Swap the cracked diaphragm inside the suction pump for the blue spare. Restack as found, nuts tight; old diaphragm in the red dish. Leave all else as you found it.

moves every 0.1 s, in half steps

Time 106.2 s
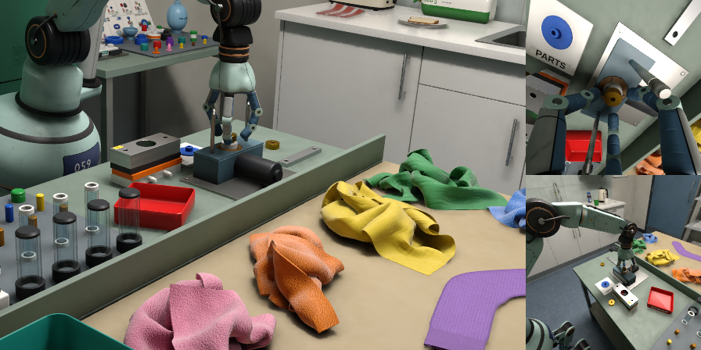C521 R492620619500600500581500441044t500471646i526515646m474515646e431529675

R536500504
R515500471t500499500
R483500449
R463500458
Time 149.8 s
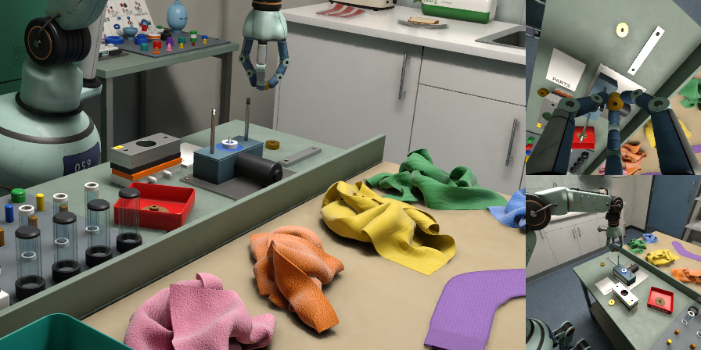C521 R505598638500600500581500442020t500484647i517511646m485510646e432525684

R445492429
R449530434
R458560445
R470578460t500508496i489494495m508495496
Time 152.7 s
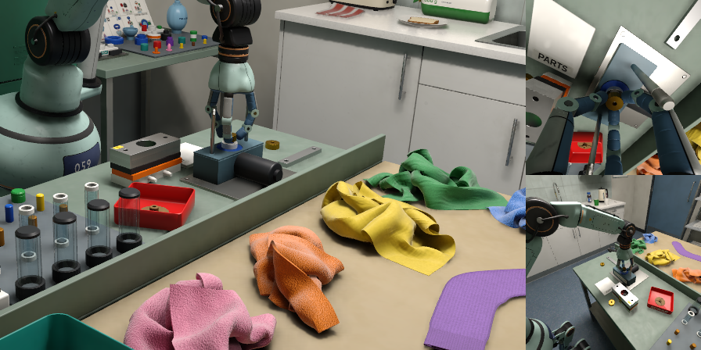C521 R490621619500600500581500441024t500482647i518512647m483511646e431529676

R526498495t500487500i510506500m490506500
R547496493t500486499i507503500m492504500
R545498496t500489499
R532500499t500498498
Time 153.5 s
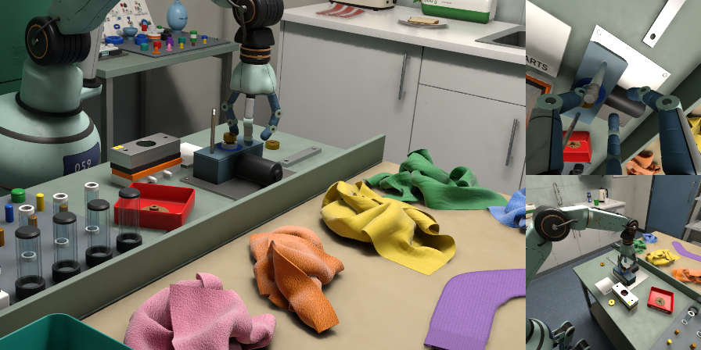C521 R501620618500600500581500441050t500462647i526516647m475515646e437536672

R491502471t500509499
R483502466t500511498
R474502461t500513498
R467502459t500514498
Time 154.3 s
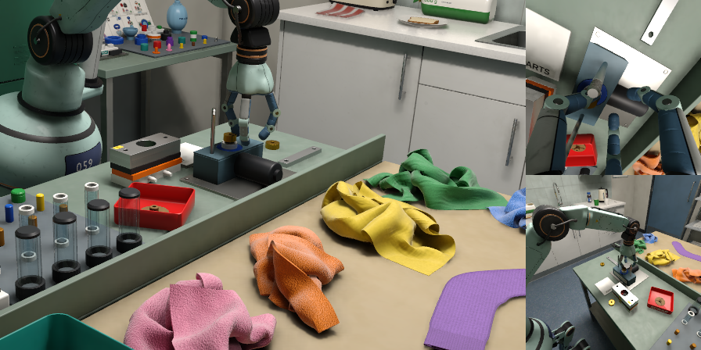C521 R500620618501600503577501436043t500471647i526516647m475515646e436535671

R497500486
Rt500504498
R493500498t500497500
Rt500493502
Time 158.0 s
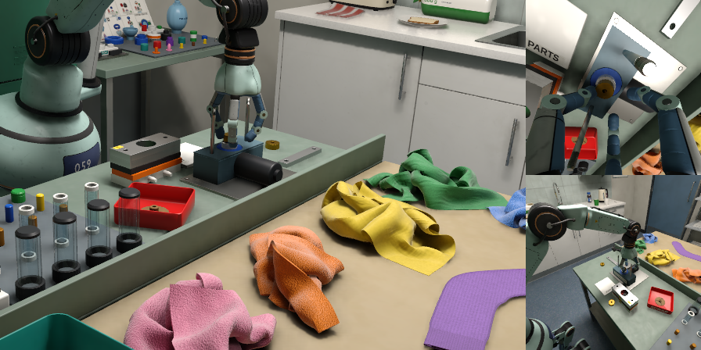C521 R493620614499600500582500443048t500465647i526516647m474515646e434533672

R514500514t500506499
R513500512t500508498
R512502510t500510498
R514502510t500512497
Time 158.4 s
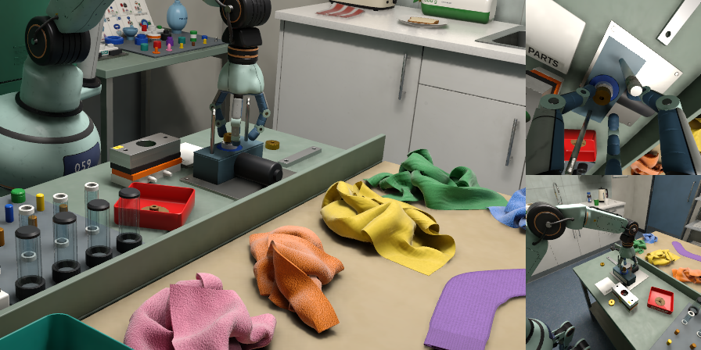C521 R495621617499600500582501443050t500463648i526516647m474515646e434533673

R514500508t500513497
R512500508t500514497
R511500507t500515496
R511500507t500514496
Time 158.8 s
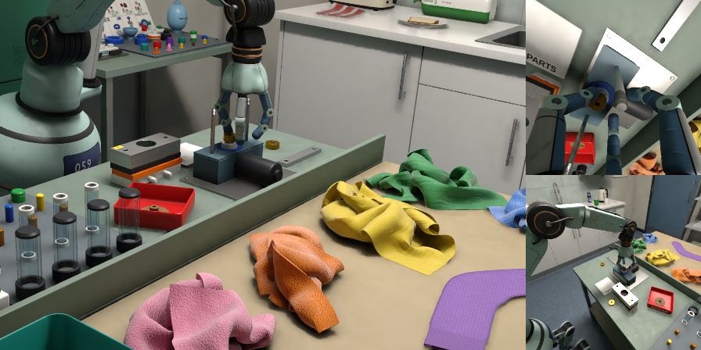C521 R497621620500600500582501442046t500469647i526516647m474515646e435533674

R510500505
R505500502t500509497
R502500499t500505499
Rt500501500
Rt500498501
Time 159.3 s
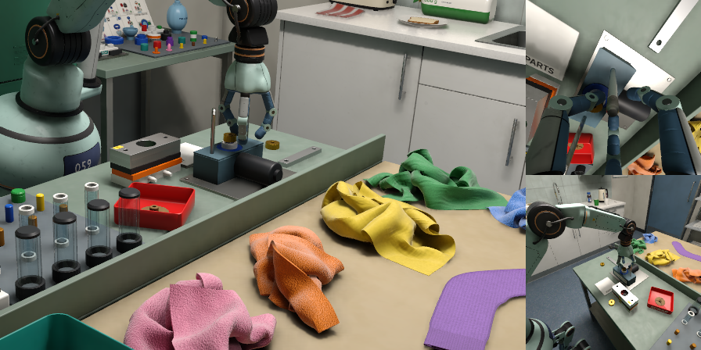C521 R498621620500600500582500442039t500478644i526516647m474515646e435533674

R498500501t500496501
R485500506t500495501
R469500509t500494502
R460500490t500494502
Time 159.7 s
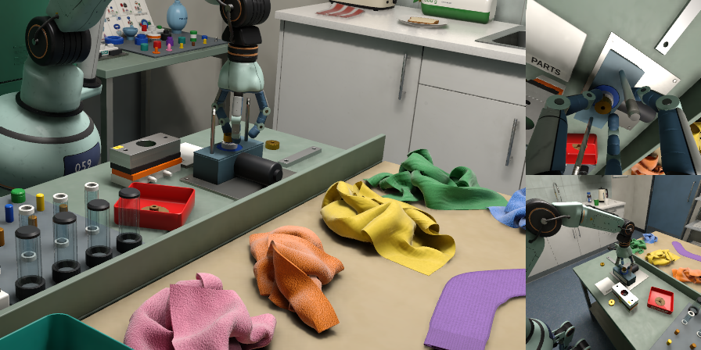C521 R494620621500600500582500442043t500473646i526516647m474515646e433530676

R462498463t500496501
R486500458
R517500470
R536502506
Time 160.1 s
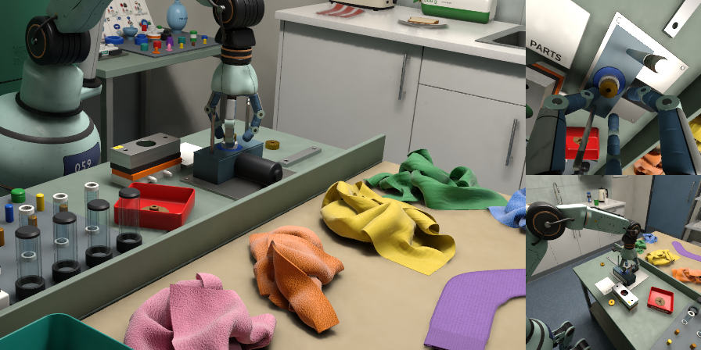C521 R492620614500600500582500442045t500470646i526516647m474515646e433532672

R541502540
R523500549
R490500531t500508499
R464500494
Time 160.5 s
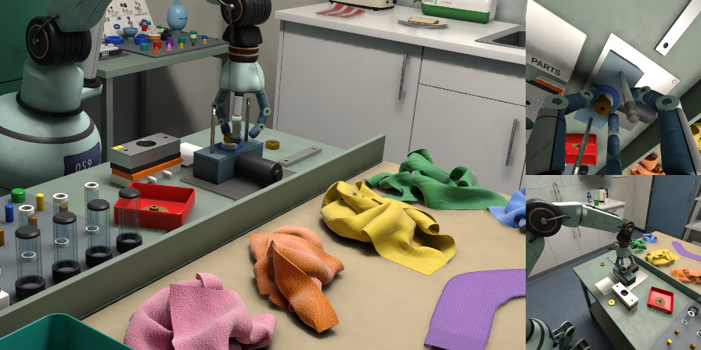C521 R494620621500600500582500442045t500470647i526516647m474515646e433530676

R462498461t500501500
R486500456t500499500
R517502470
R536502506
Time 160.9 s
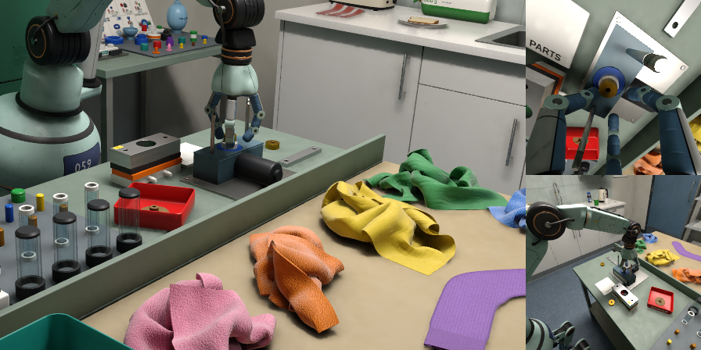C521 R493621614500600500582501442046t500468647i526516647m474515646e433532672

R542500542
R521498550
R488500530t500509498
R463500493t500503499
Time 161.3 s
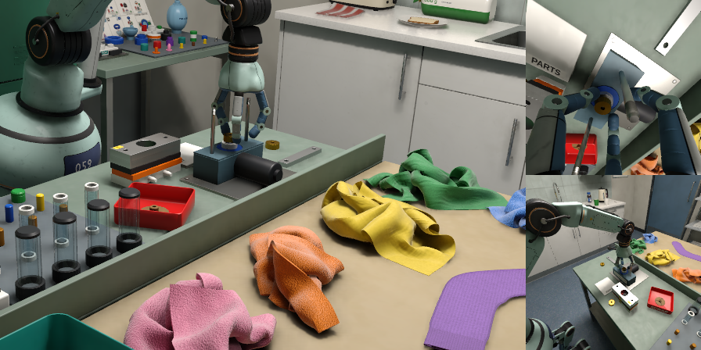C521 R495621621500600500582500443046t500469647i526516647m474515646e433530676

R462498461t500501500
R486500456
R517502470t500499500
R536502506
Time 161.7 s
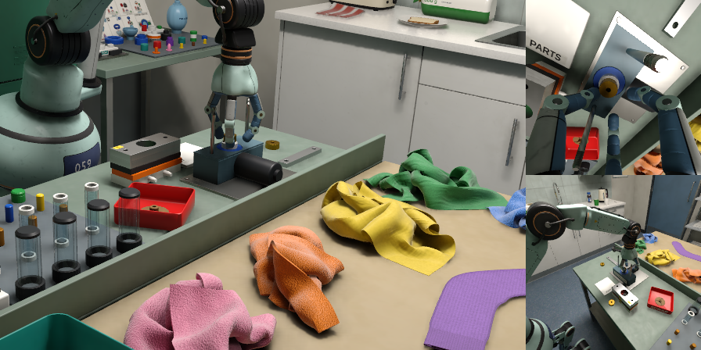C521 R493621614500600500582500442046t500468647i526516647m474515646e433532672

R542500542
R523498549
R488500530t500508499
R464502494
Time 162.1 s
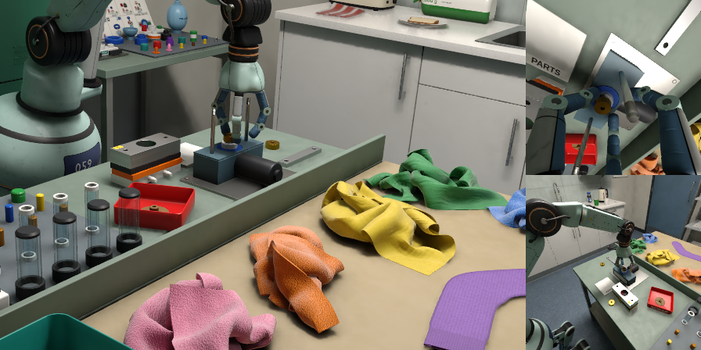C521 R494621621500600500582500442045t500470646i526516647m474515646e433530676

R460498462t500501500
R486500456
R517500470t500499500
R536500506
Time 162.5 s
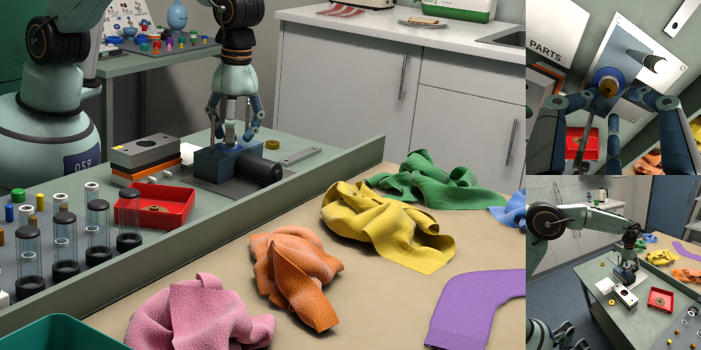C521 R492620614500600500582500442045t500470646i526516647m474515646e433532672

R541500540
R522500547t500505499
R491502533t500508498
R478502515t500503499
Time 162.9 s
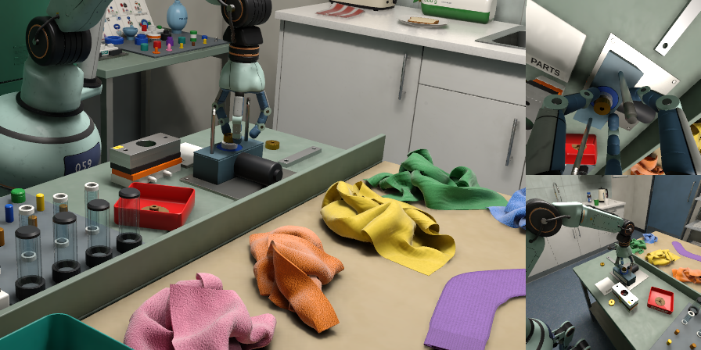C521 R494621622500600500582500442045t500470646i526516647m474515646e433530676

R486498503
hold
Rt500499501
hold
hold
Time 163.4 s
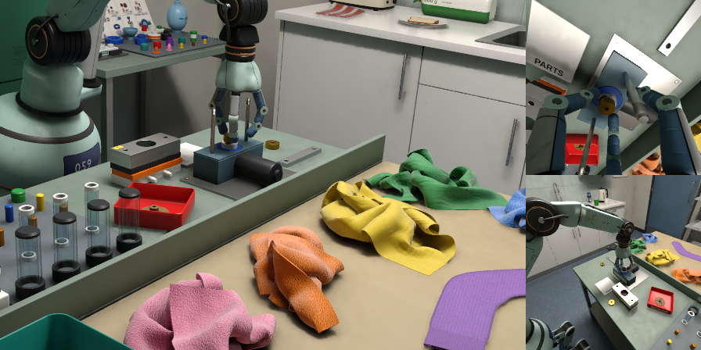C521 R494621622500600500582500442046t500469647i526516647m474515646e432529677

hold
R502500499
R505500496
R506500493
R507500491
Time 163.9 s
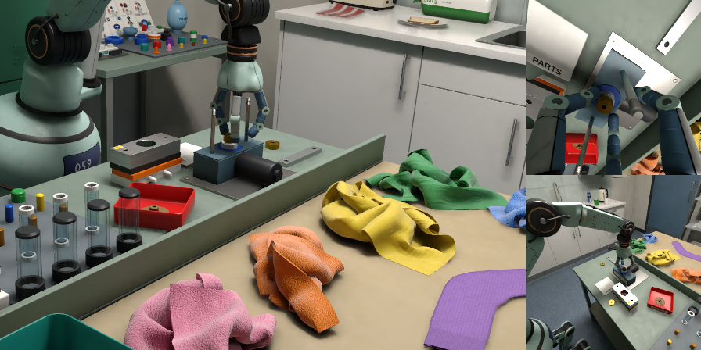C521 R495620621500600500582500442046t500469647i526516647m474515646e433530676

R507502491
R507502491
R508500493
R508500493
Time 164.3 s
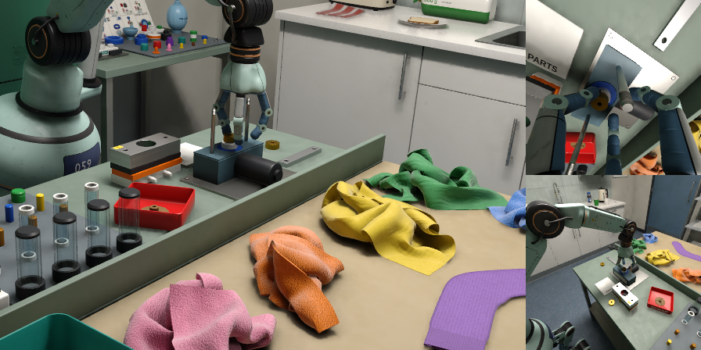C521 R496621619500600500582500442047t500467647i526516647m474515646e434532674

R510500492t500502499
R511500496
R512500498t500506498
R513500500t500508498
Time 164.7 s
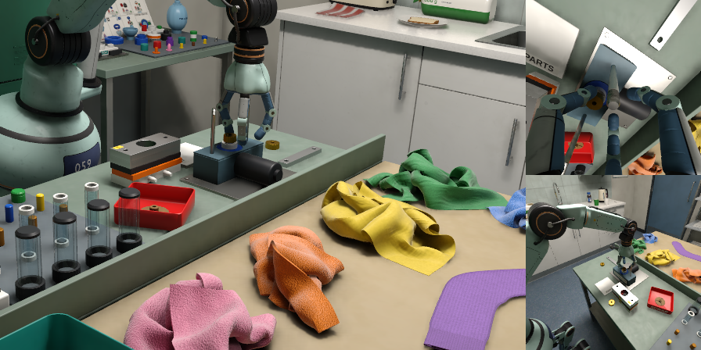C521 R498621619500600500582501442048t500465647i526516647m474515646e435533674

R514500497t500509498
R512500493
R509502490t500507498
R504502488
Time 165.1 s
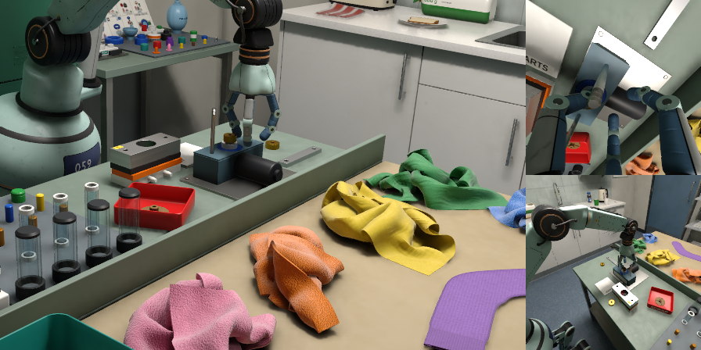C521 R501621618500600500582500442043t500473646i526516647m474515646e437535673

R501500487
R500500487
R499500485t500499501
R496500484t500498501
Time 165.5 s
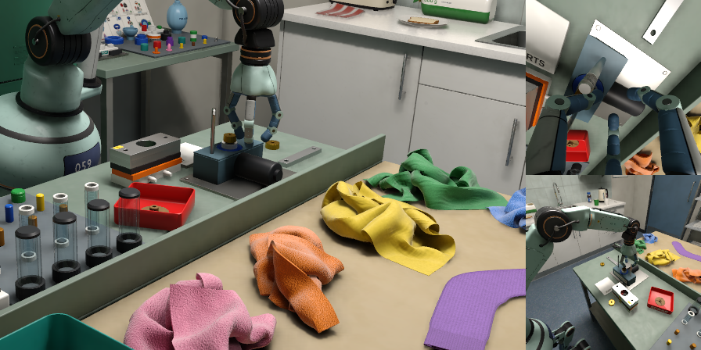C521 R501621615500600500582500442042t500475645i526516647m474515646e437537671

R492500486t500496501
R491500488t500495501
R492500490t500493502
R490502491t500492502
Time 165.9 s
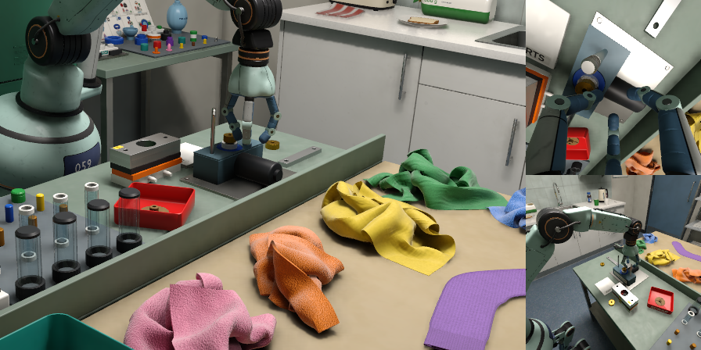C521 R500620613500600500582500442042t500475645i526516647m474515646e437538670

R488502492t500491503
R488502492t500490503
R486502492t500489503
R485502495t500488503
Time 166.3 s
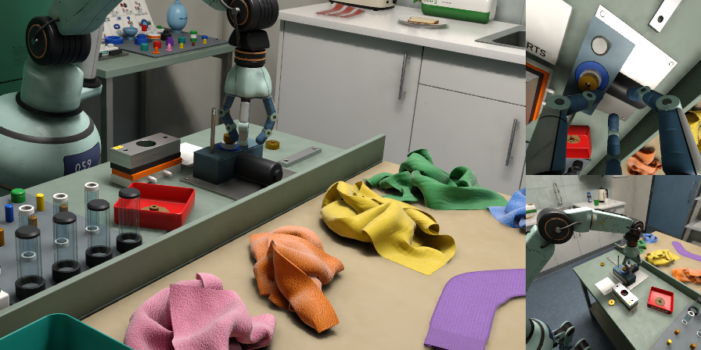C521 R498620611500600500582500442042t500474645i526516647m474515646e437537669

R486502497t500487503
R485502501t500487503
R486502503t500487503
R488504507500502500500
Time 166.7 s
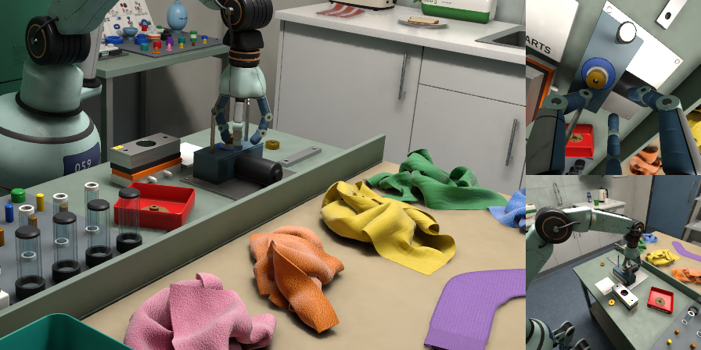C521 R496620610500600500582500443048t500466647i526516647m474515646e435536669

R489502511
R491502510t500496501
R495500510t500499500
R498500511t500503499
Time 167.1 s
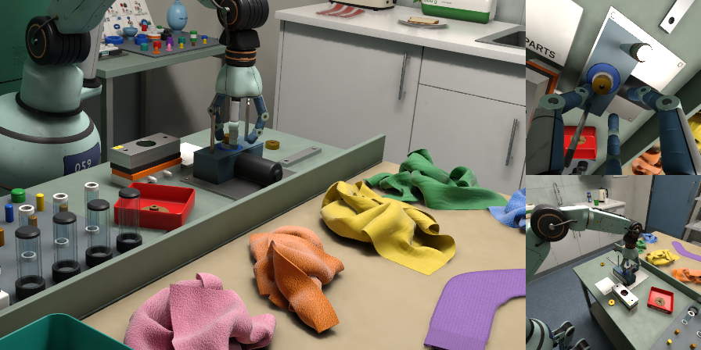C521 R494621612500600500581500442051t500460649i526516647m474515646e434534671

R498500511t500505499
R500500513t500506499
R505500513t500506499
R507500512t500506499
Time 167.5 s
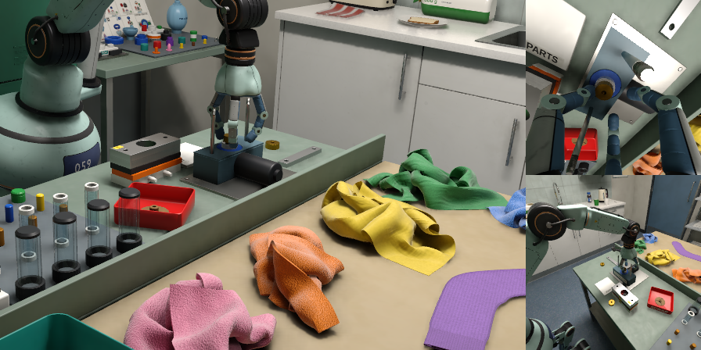C521 R494621615500600500581500442049t500463648i526516647m474515646e434533672

R509500512t500507498
R510500509t500509498
Rt500510498
Rt500511497
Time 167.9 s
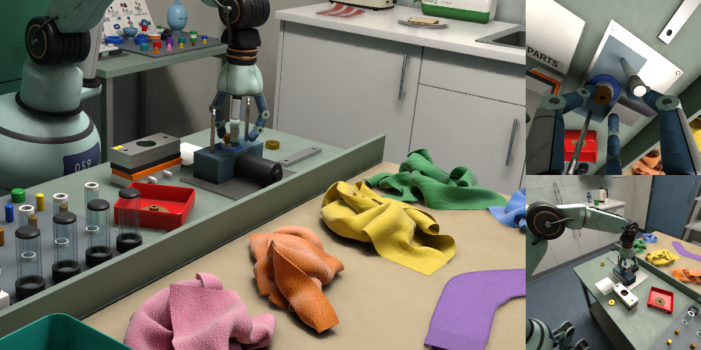C521 R494621617500600500582500442049t500464648i526516647m474515646e434532673

Rt500512497
Rt500513497
R509500501t500514496
R516500509t500515496
R523500510t500516496
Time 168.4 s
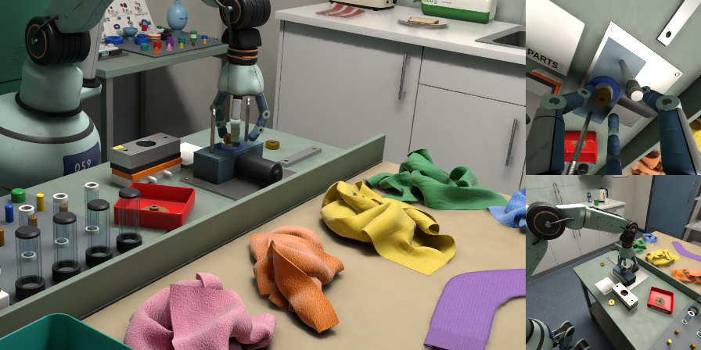C521 R495621617500600500581500442049t500464648i526516647m474515646e434532674

R526500505t500516495
R525500497t500516495
R519498488
R511500485
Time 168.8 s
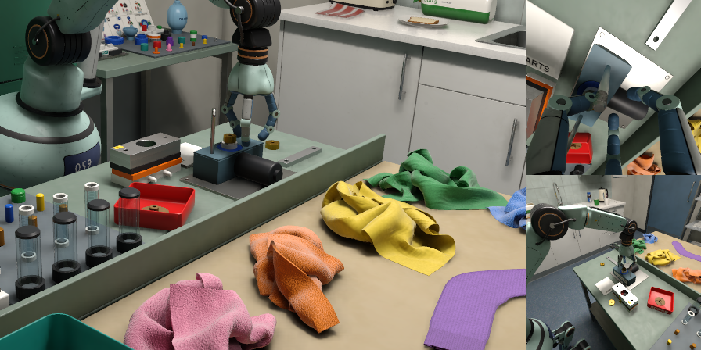C521 R500621618500600500581500442038t500480643i526516647m474515646e436535673

R506500483t500493502
R501500480t500489504
R494500479
R488500479t500493502
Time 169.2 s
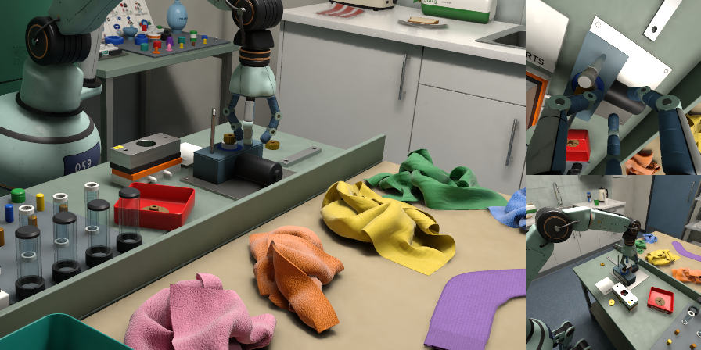C521 R501621614500600500581500442041t500475645i526516647m474515646e437537671

R482502481t500493502
R479502484t500491502
R478502491t500490503
R478500500t500489503
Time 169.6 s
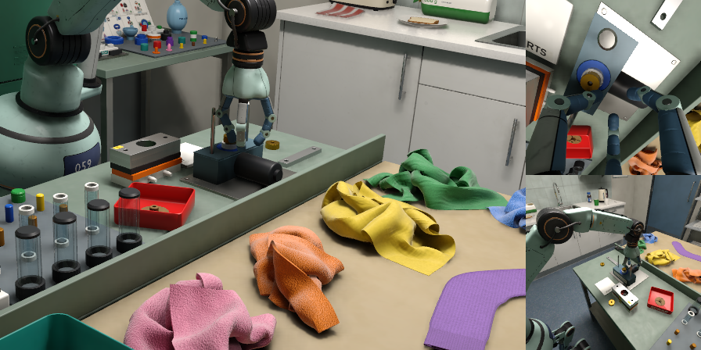C521 R497621611500600500581500442042t500474645i526516647m474515646e436537669

R481500507t500489503
R486502514t500490502
R493502520
R498502524
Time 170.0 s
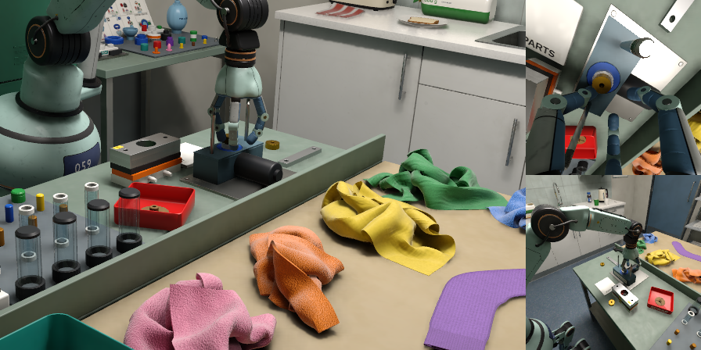C521 R494621612500600500582500442048t500465648i526516647m474515646e434534671

R505500526
R514500525t500502500
R519500521t500504499
R521500516t500507499
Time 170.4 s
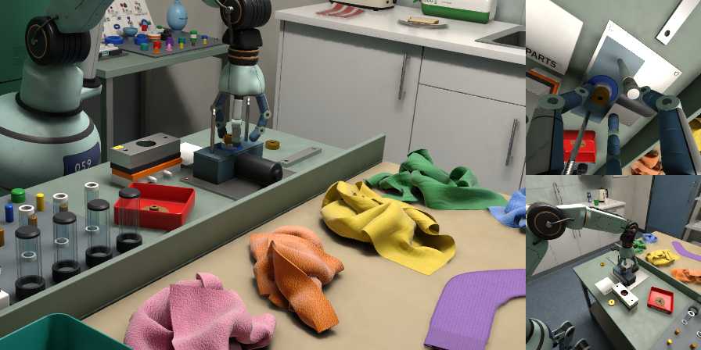C521 R495621617500600500582500442051t500461648i526516647m474515646e434533673

R521500511t500509498
R520500503t500510498
R519500495t500510498
R514502491t500509498
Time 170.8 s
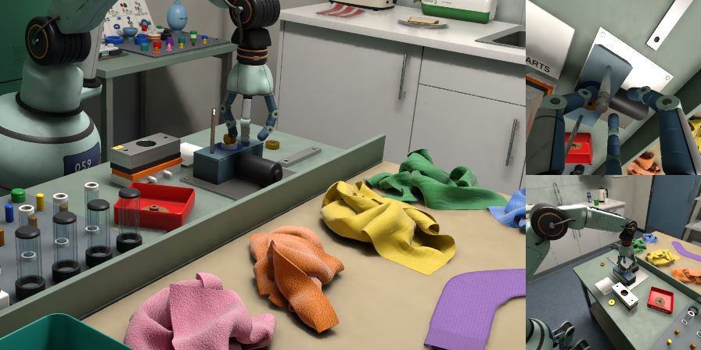C521 R500621619500600500581500442047t500467647i526516647m474515646e436535673

hold
Rt500505499
hold
Rt500500501
R499500496t500498500
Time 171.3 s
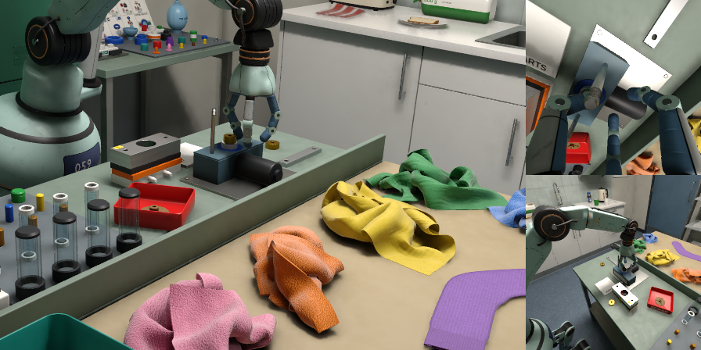C521 R501621618500600500581500442042t500474646i526516647m474515646e437535673

R499500492t500497500
R500500487t500497500
R499500485t500497501
R496500484t500496501
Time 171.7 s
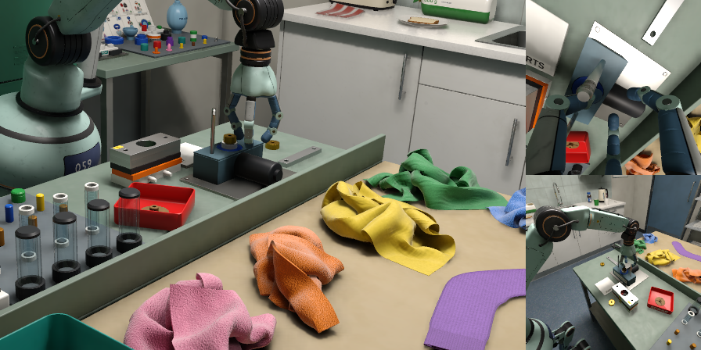C521 R501621617500600500581500442043t500473645i526516647m474515646e437537672

R492500486t500495501
R491500488t500494502
R489500489t500492502
R489502489
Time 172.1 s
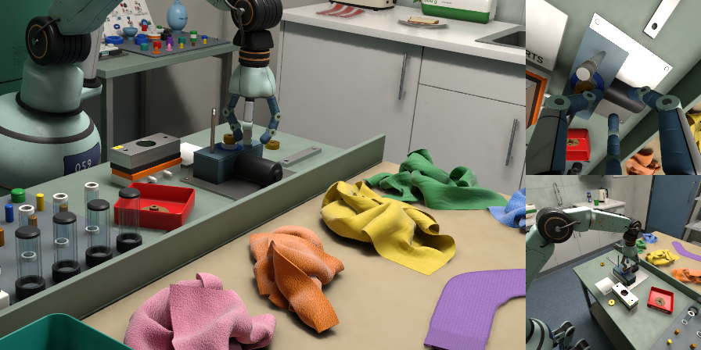C521 R501621614500600500581500441042t500474645i526516647m474515646e437537670

R490502491t500490503
R489502493t500489503
R487502494t500488503
R485502495t500488503
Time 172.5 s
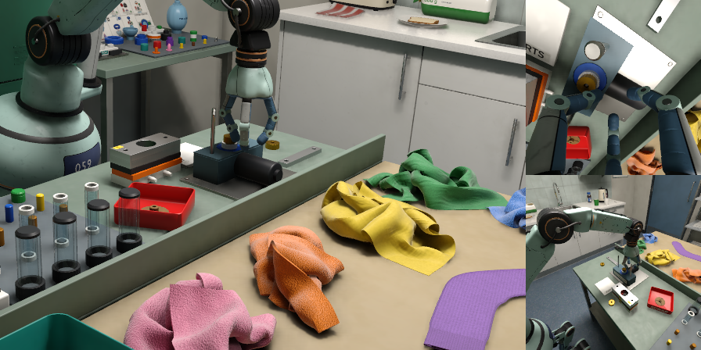C521 R499621611500600500581500442042t500474645i526516647m474515646e437537669

R486502497t500487503
R485502501t500486503
R487504505t500487503
R488504507t500488502
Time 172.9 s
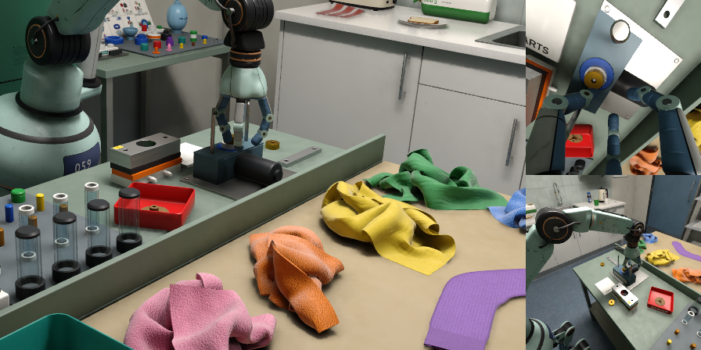C521 R496621610500600500581500442046t500468647i526516647m474515646e435536669

R490502508
R491502510t500495501
R494500513t500499500
R496500512t500504500
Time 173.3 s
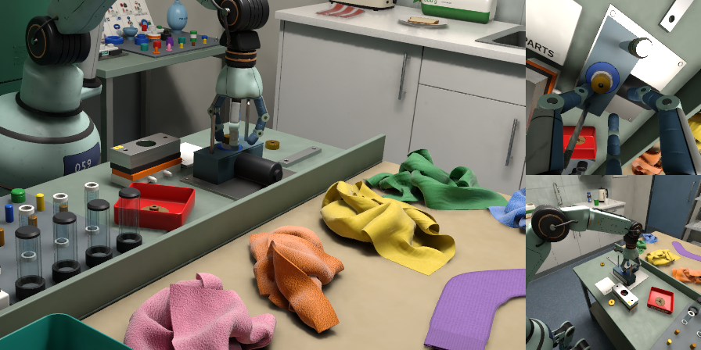C521 R494621612500600500581500442052t500459648i526516647m474515646e434534671

R498500511t500508499
R502500510t500509498
R504500511t500509498
R507500512t500509498
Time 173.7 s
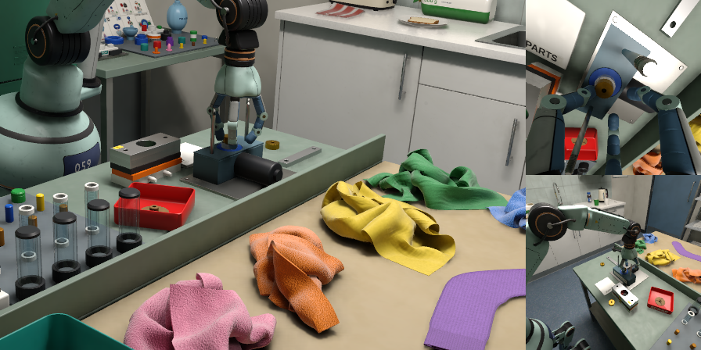C521 R493621614500600500581500442049t500464648i526516647m474515646e434533672

R509500514t500509498
R511500513t500510497
R514500510t500511497
R515500507t500512497
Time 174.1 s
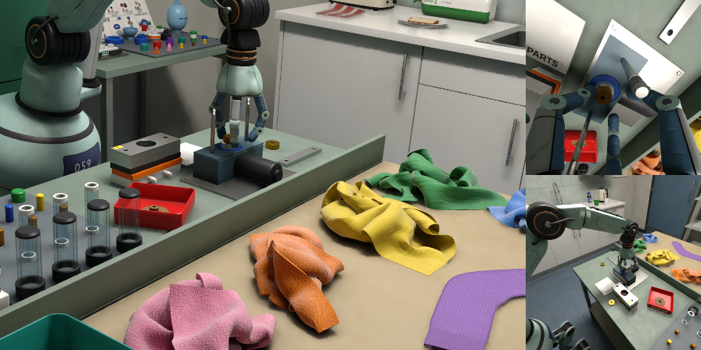C521 R495621617500600500582500442049t500464648i526516647m474515646e434533673

R514500508t500513496
R515498505t500515496
R515498501t500515496
R516500498t500515496
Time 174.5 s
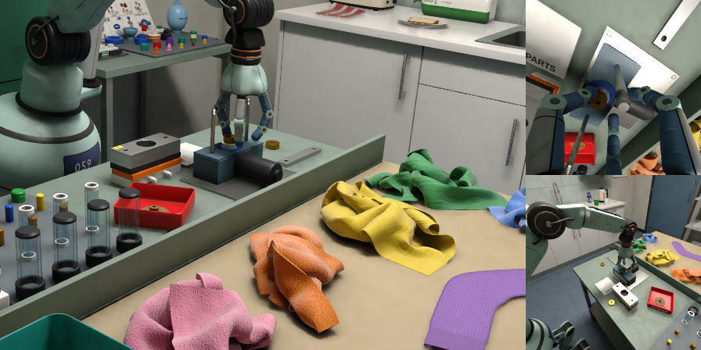C521 R496621619500600500581500442048t500465647i526516647m474515646e435533674

R516500496t500515496
R514498492t500514496
R511498489
R508500488t500505498
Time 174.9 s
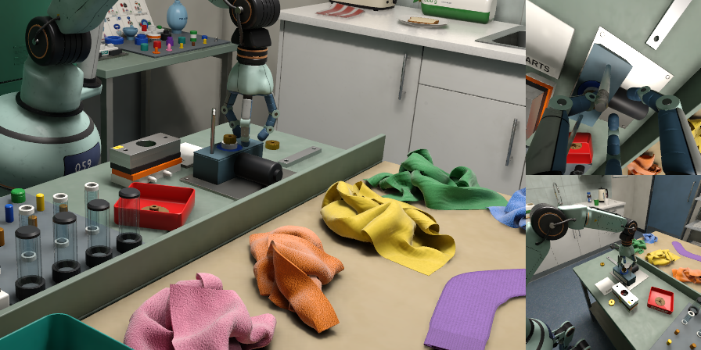C521 R500621618500600500581500442038t500480644i526516647m474515646e436534673

R505502492t500494502
R503500490t500490503
R502498489t500490503
R500500487t500492502
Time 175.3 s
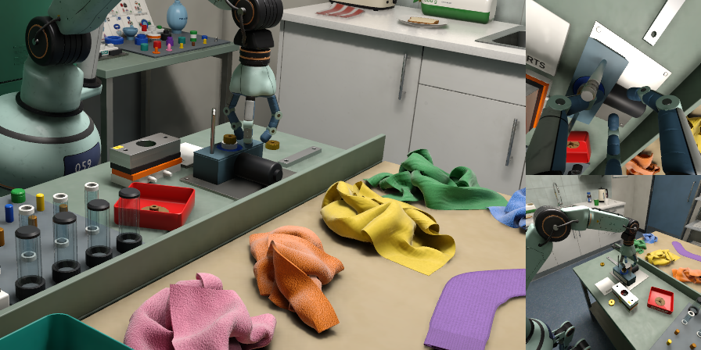C521 R501621617500600500581500442041t500476645i526516647m474515646e437536672

R495500487t500493502
R492500486t500493502
R490500485t500492502
R488500485t500491502
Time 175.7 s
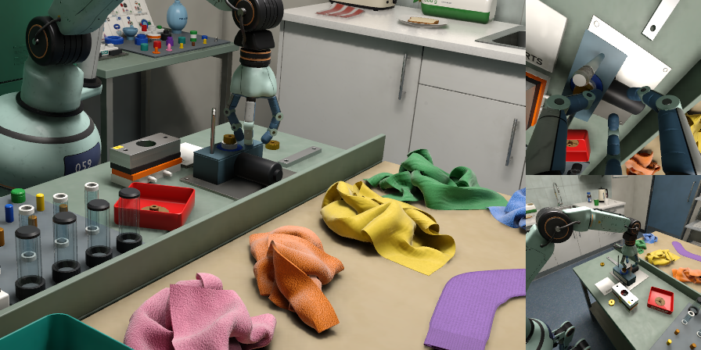C521 R501621614500600500581500441042t500474645i526516647m474515646e438537670

R487500488t500490502
R486502490t500489502
R486504492
R485502495t500488503
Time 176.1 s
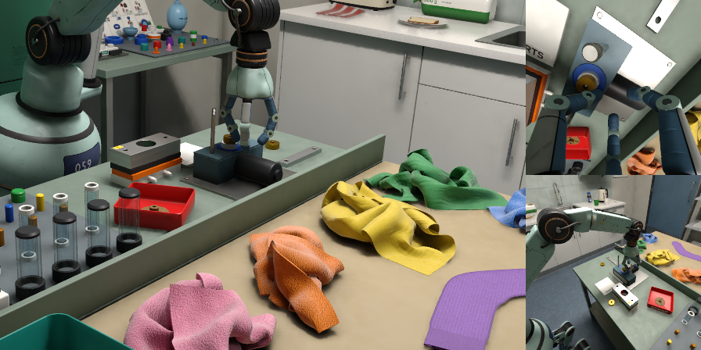C521 R499621612500600500581500442043t500473645i526516647m474515646e437538669

R483502496t500487503
R484502497t500486503
R484500502t500485503
R485500506t500486503
